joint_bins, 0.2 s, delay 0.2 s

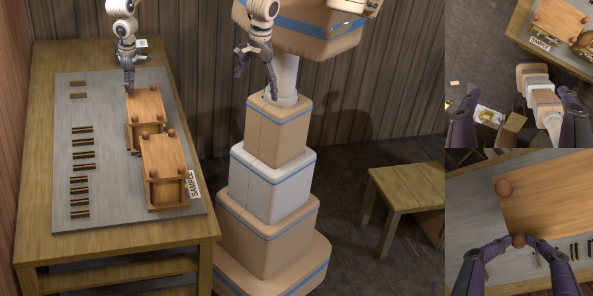R joints 68 39 -86 69 -75 -12 74, 422 -357 168, 0 0 -100, 72 69 0, 19, tips 0 -18 145, 0 17 147. L joints 115 26 -100 110 -84 21 -97, 360 196 418, 0 0 -100, 0 -100 0, 126, tips 0 75 146, 0 -74 147. Torso joints 746. Base. Camera 1336 1091 1205, -55 -57 -61, -74 67 4

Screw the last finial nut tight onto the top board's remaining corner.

130 127 126 127 128 130 215 7 128 128 128 128 128 128 128 128 128 128 128 128 128 255 128 128 128 128 128 128 128 128 128 128
